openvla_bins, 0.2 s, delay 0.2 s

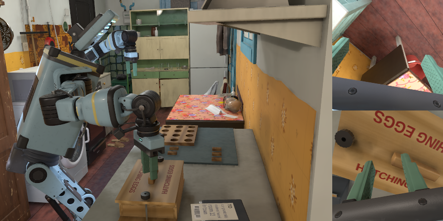R -48 183 932, 3 97 26, -49 -21 85, 40. L -201 -221 1833, 4 97 25, -42 -22 88, 110. Base. Camera 540, -3 -97 -25

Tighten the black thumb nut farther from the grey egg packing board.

125 133 109 125 60 110 94 128 128 128 128 128 128 255 128 128 128
